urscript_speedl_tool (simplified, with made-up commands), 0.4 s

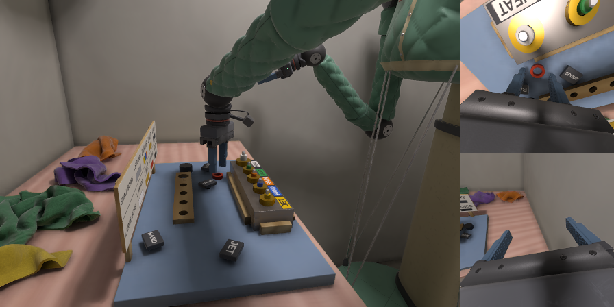R 115 22 1061, -91 37 18, 5 -34 94, 110. L -32 263 695, 0 100 0, -44 0 -90, 46. Camera 322, 0 31 95, 100 -1 0

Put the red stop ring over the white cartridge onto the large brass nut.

right: speedl(in_tool([0.000, 0.000, 0.000, 0.00, 0.00, 0.00]), a=5)
right: rq_move(0)
left: speedl(in_tool([-0.002, 0.002, 0.051, 0.00, 0.00, 0.00]), a=5)
left: rq_move(193)
